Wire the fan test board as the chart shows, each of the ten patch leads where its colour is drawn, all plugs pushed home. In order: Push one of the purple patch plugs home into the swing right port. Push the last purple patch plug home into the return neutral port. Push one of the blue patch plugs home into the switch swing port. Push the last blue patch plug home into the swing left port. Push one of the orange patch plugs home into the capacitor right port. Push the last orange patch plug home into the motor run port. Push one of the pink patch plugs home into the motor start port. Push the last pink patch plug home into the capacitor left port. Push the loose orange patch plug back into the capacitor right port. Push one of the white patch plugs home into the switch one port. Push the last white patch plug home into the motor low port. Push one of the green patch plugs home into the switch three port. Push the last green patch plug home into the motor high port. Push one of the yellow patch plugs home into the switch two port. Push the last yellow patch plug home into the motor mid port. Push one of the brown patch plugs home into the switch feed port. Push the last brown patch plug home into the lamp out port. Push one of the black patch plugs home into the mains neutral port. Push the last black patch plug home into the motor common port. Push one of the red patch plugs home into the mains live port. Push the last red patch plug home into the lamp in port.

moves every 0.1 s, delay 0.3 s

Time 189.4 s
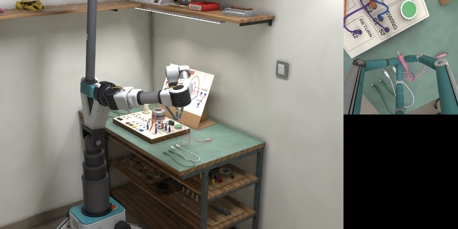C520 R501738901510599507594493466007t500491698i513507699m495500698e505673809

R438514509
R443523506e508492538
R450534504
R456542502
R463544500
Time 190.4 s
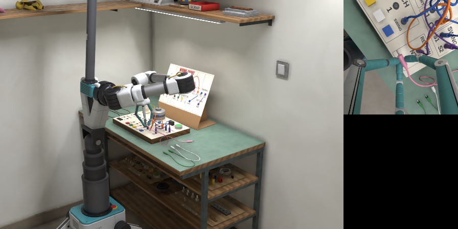C520 R456754906511599508592493462007t500491698i513507699m495500698e512667843

R498500500
hold
hold
hold
hold
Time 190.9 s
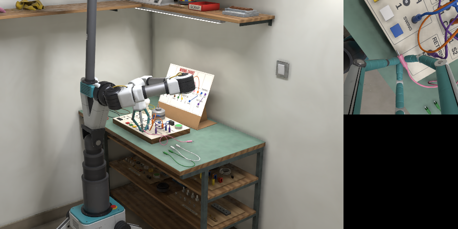C520 R452760906511599508592493462007t500491698i513507699m495500699e513669849

hold
R499500501
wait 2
R500499501i488492495
R501499502 B497500500
R504499504 B493500500
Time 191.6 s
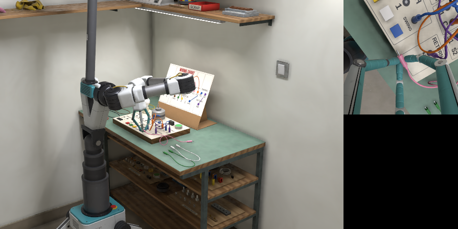C520 R452760906511599508592493462007t500491698i513507699m495500699e513670848

R506499506 B490500500
R509499508i486494495m511497495 B488500500
R511499510 B486500500
R512499511 B485500500
R511499510 B486500499
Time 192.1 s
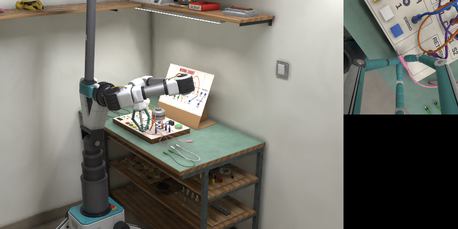C520 R452760906511599508592493462007t500491698i514506699m495500698e511670846

R511499509 B488500499
R509499508 B490500500
R506499506501500499500i487492495m511497496 B492500500
R503499504
hold
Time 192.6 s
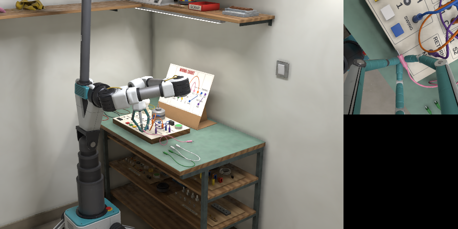C520 R451761906511599508592493462007t500491698i513507699m495500698e506671840

hold
hold
hold
R497504500500499500500t500504499i489493496m510498497
R496509500500497500500t500502500i491495497m508500498
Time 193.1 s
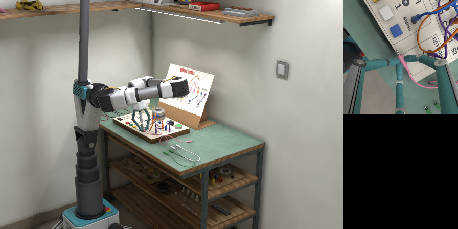C520 R452761906511599509592493462007t500491698i514507699m495500698e504671838

R496514499500496501500t500501500i492496498m506501499
R496513499502496502500t500501500i494497498m505501499
R499510497509497506500t500499500m504501499
R501506495516496510500i494498498
R503503492523496514500m503501499
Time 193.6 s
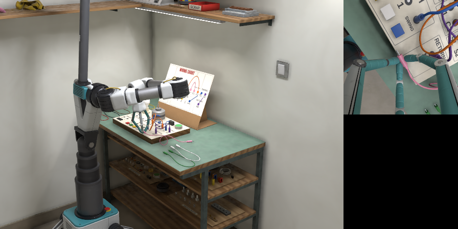C520 R451764906510599509593493465008t500490698i514507700m494500699e505674837

R503503491526495517500i495499499
R504503492527495518500t500499501m502502500
R503504493527494518500
R503504495527494517500
R504505496526495517500
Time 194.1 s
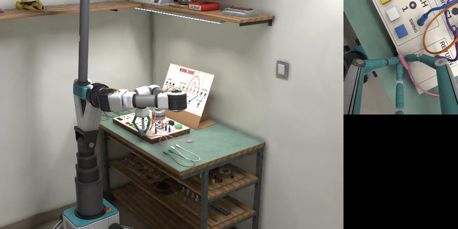C520 R451766905495595532594515471009t500489698i515507700m495500698e500684807

R505505497525495516500
R506505497524496515500i495499499
R506506498522497513500
R505506498519497511500
R504505499514498507500
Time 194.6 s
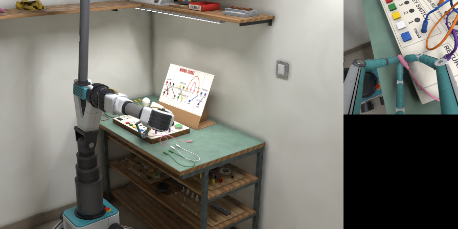C520 R450766905467571562588547491010t500488699i515507700m494502699e479694774

R502502500508499504500
hold
hold
hold
hold
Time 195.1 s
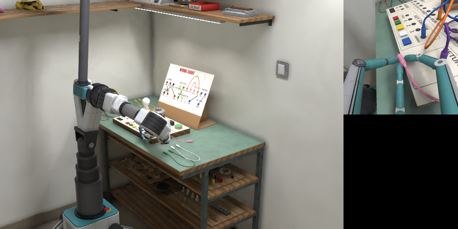C520 R452767905455548575579561509010t500488699i514507700m494501699e474696769

hold
hold
hold
R499497500t500504498i491496497m507498497
R498493500499500500500t500508497i486493495m512495495
R498485502495501500500t500509497i484491494m514494494
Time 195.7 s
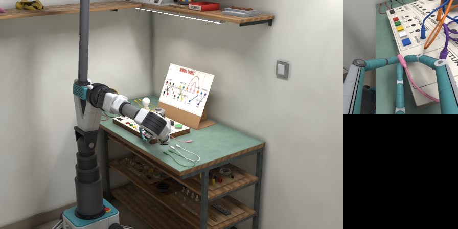C520 R452767905455547576579561509010t500488699i514507700m494501699e474696769

R498476504490502500500
R499467507484504500500
R500463509480505500500
R501460511476507500500t500509497i482490493m516494493
R503456513472509500500t500511496i480488491m519493492
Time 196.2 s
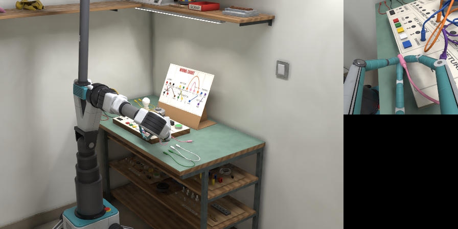C520 R452763905456551574579561505006t500491698i513507699m495500698e474695768

R504453516468511499500i479488490m520493491
R506451521464514498500e554466574
R509452528461517496500t500511496e555450598
R511457535459519494500t500509497i482489493m517495493e547439614
R514466543458520491500t500506498i486491494m514497495e532436625
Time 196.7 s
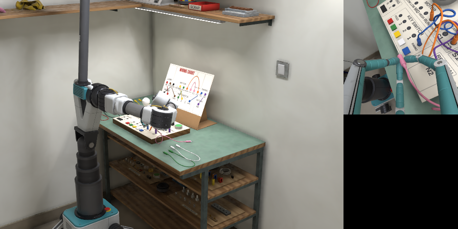C520 R453748908462574555578557476005t500491698i512507699m495500698e485691780

R516477549459520489500t500507497i484490493m516496493e514441630
R519489555460521487500t500509497i481488492m518495493e497449631
R521499559462521484500t500511496i479487491m520494491
R522510559463521482500
R521520557466519481500
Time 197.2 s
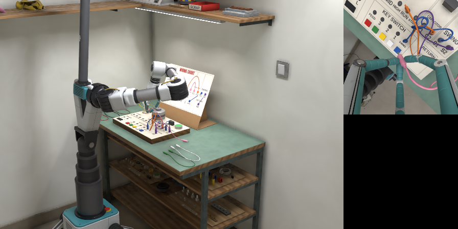C520 R461733921480597511569522431006t500491698i512507699m495500698e503667829

R518535547471516482500
R514545537477512485500
R509551523485508489500
R506549513492504493500
R502539505497501496500
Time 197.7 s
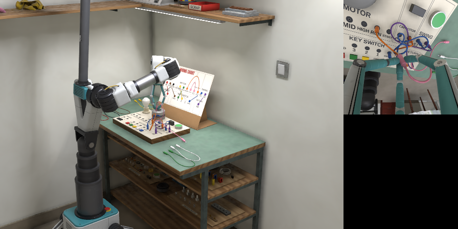C520 R471737942499592461544465417005t500491698i512507699m496500698e490659883

R501528501t500506498i485491494m515499495
R499515500
Rt500508497i485492494m513495494
hold
hold
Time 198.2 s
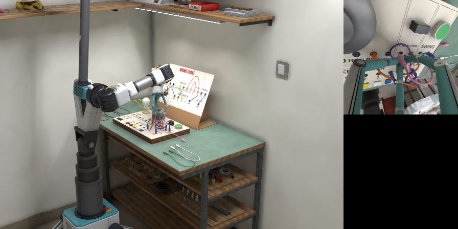C520 R475756947505585448533449421006t500491698i513507699m496500698e484670899

R498500500
R498502499
R498504497
R498504493e502499497
R497503490
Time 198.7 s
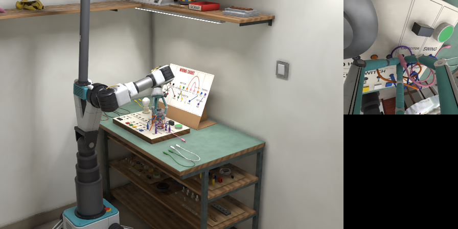C520 R475758947505585448534450420006t500491698i512507699m495500698e484671899

R496501487
R496500486
R497500487
R498499489i484491493m515495494
R498500492t500510496i482489492m517494493
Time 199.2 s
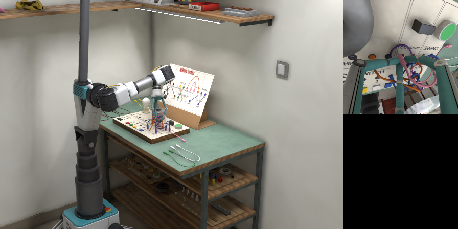C520 R474759944505585448533450420006t500491698i512507699m495500698e485671898

R498501494t500512496i480488492m518493492
R498503496t500513495i479488491m519493491
R498504498
R499505499500500500500
R499505499
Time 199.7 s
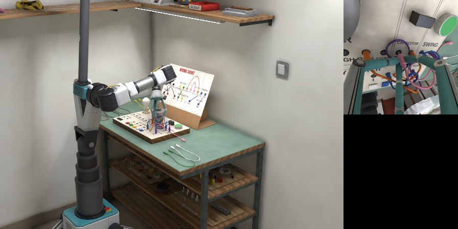C520 R474760940505585448533449420006t500491698i512507699m496498698e487670894

Rt500512496
R500503500
hold
hold
R500502500
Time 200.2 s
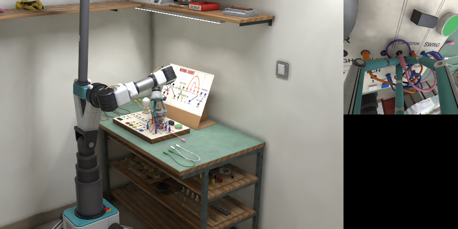C520 R473761940505585448533449420005t500492697i510509699m495499698e487671894

R500503500501500500500
R500504499505500500500
R500505497509500500500
R501504496514500501500
R501504495516500501500
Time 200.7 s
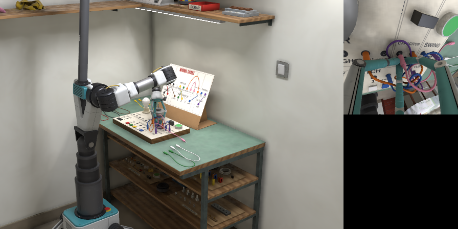C520 R473761940505586448533450420005t500492697i510509699m495499698e487671894

R501504496515500501500
R500503496512500501500m520493492
hold
hold
R500503500501500500500
